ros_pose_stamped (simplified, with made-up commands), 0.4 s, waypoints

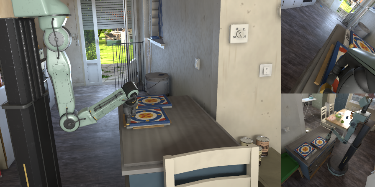R 352 203 49, -1 0 -100, -14 99 0, 3, tips 22 40 129, 24 70 131, 8 54 76, -14 51 68. Base. Camera 560 -1166 617, -9 96 -27, 100 8 -5
pose: {position: {x: 0.3523, y: 0.2032, z: 0.0492}, orientation: {x: 0.073, y: -0.997, z: -0.001, w: 0.005}}
gripper: {position: 0.0032}
thumb: {thumb_x: 0.0218, thumb_y: 0.0398, thumb_z: 0.1289}
index: {index_x: 0.0244, index_y: 0.0703, index_z: 0.1312}
middle: {middle_x: 0.0084, middle_y: 0.0539, middle_z: 0.0763}
ring: {ring_x: -0.0136, ring_y: 0.0507, ring_z: 0.0676}
base: {forward: 0.0000, left: 0.0000, turn_left: 0.000}

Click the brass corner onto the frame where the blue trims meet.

pose: {position: {x: 0.3525, y: 0.2038, z: 0.0459}, orientation: {x: 0.073, y: -0.997, z: -0.001, w: 0.005}}
gripper: {position: 0.0000}
thumb: {thumb_x: 0.0255, thumb_y: 0.0642, thumb_z: 0.1150}
index: {index_x: 0.0292, index_y: 0.0475, index_z: 0.1162}
ring: {ring_x: -0.0135, ring_y: 0.0508, ring_z: 0.0675}
base: {forward: 0.0001, left: 0.0000, turn_left: 0.000}
